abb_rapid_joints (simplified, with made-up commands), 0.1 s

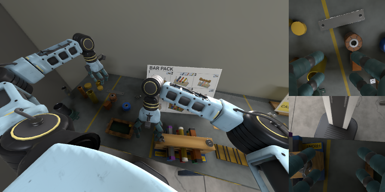R joints 79 -7 -85 86 106 -102 -13, 255 100 149, -43 -15 -89, -33 94 0, 59, tips 18 -38 131, 19 37 131, -19 38 131, -19 -33 130. L joints 67 91 -62 97 91 -95 96, 401 512 180, 0 0 -100, 1 -100 0, 38, tips 19 27 131, 19 -26 131, -19 -27 131, -19 27 132. Torso joints 733. Base. Head 29 50. Camera 120 41 579, 57 31 -76, 48 -88 0
T_ROB_R: MoveAbsJ [79.4,-7.0,-85.4,86.5,105.6,-102.0,-12.9], v10, fine, tool0;
T_ROB_R: g_MoveTo 59.4;
T_ROB_R: Set_thumb [18.4,-38.1,130.8];
T_ROB_R: Set_index [18.6,37.4,131.1];
T_ROB_R: Set_middle [-18.6,37.8,130.9];
T_ROB_R: Set_ring [-18.6,-33.1,130.3];
T_ROB_L: MoveAbsJ [66.8,91.0,-61.7,96.7,90.7,-94.7,96.2], v10, fine, tool0;
T_ROB_L: g_MoveTo 37.7;
T_ROB_L: Set_thumb [18.6,27.5,130.7];
T_ROB_L: Set_index [18.6,-26.4,130.9];
T_ROB_L: Set_middle [-18.6,-27.0,131.2];
T_ROB_L: Set_ring [-18.6,27.5,131.5];
Set_torso [733.1];
Set_base [0.0,0.0,0.0];
Set_head [28.9,49.7];

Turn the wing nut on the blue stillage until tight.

T_ROB_R: MoveAbsJ [82.2,-4.8,-87.5,86.0,107.6,-102.2,-19.1], v150, fine, tool0;
T_ROB_R: g_MoveTo 59.7;
T_ROB_R: Set_thumb [18.4,-38.4,130.8];
T_ROB_R: Set_index [18.6,37.6,131.1];
T_ROB_R: Set_middle [-18.6,38.2,130.9];
T_ROB_R: Set_ring [-18.6,-35.1,130.3];
T_ROB_L: MoveAbsJ [66.8,91.1,-61.7,96.8,90.7,-94.8,96.3], v10, fine, tool0;
T_ROB_L: g_MoveTo 38.2;
T_ROB_L: Set_thumb [18.7,27.7,130.7];
T_ROB_L: Set_index [18.6,-26.8,131.0];
T_ROB_L: Set_middle [-18.6,-27.4,131.2];
T_ROB_L: Set_ring [-18.6,27.4,131.6];
Set_base [0.1,-0.1,0.0];
